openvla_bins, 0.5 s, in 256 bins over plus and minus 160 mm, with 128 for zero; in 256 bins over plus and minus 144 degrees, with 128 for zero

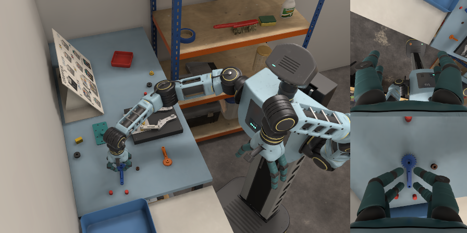R -237 211 1541, -3 58 81, 99 -7 9, 19, tips 18 -17 131, 19 17 131, -19 17 131, -19 -18 131. L 238 137 998, -2 65 76, -65 -59 48, 112, tips 19 66 131, 19 -66 131, -19 -66 131, -19 66 131. Base. Camera 1375, 2 -65 -76

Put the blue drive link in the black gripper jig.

128 133 136 128 128 128 42 128 128 128 128 128 128 128 128 128 128 128 128 128 128 128 128 128 128 255 128 128 128 128 128 128 128 128 128 128 128 128 128 128 128
